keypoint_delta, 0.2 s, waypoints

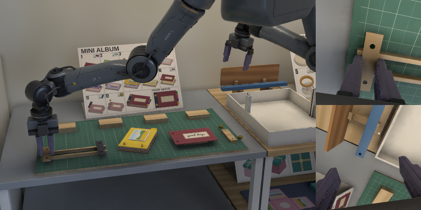R 328 510 1735, -13 98 12, 70 18 -69, 94. L -378 670 1255, 0 100 0, 97 0 23, 23. Base. Camera 702, 0 37 93, 100 1 0

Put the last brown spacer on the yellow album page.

L500490500494500499506500501 B500500500
